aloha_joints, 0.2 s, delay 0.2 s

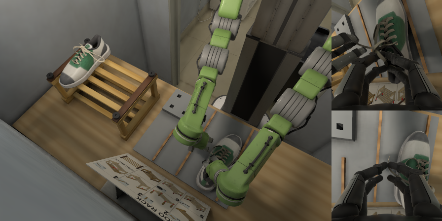R joints -12 17 55 25 72 -151 -20, 518 -63 106, -32 9 -94, -11 99 13, 0, tips 18 -4 144, 18 10 144, -18 8 147, -18 -17 146. L joints -9 52 14 22 74 -136 -52, 585 26 113, -38 -32 -87, 33 83 -45, 0, tips 18 2 143, 18 -9 144, -18 -6 142, -18 9 144. Torso joints 755. Base. Camera 880 50 1024, -39 -30 -87, -55 84 -4
[-0.152, 0.902, 0.249, 0.384, 1.295, -2.379, -0.910, 0.00, 0.018, 0.002, 0.143, 0.018, -0.009, 0.144, -0.018, -0.006, 0.142, -0.018, 0.009, 0.144, -0.215, 0.293, 0.968, 0.430, 1.258, -2.630, -0.356, 0.00, 0.018, -0.004, 0.144, 0.018, 0.010, 0.144, -0.018, 0.008, 0.147, -0.018, -0.017, 0.146, 0.755, 0.000, 0.000, 0.000]

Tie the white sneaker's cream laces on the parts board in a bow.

[-0.131, 0.707, 0.530, 0.391, 1.392, -2.476, -0.769, 0.00, 0.018, -0.002, 0.141, 0.018, 0.002, 0.139, -0.018, 0.004, 0.138, -0.018, -0.006, 0.136, -0.209, 0.249, 1.052, 0.424, 1.294, -2.646, -0.335, 0.00, 0.018, 0.004, 0.140, 0.018, -0.003, 0.138, -0.018, 0.007, 0.146, -0.018, -0.017, 0.147, 0.755, 0.000, 0.000, 0.000]
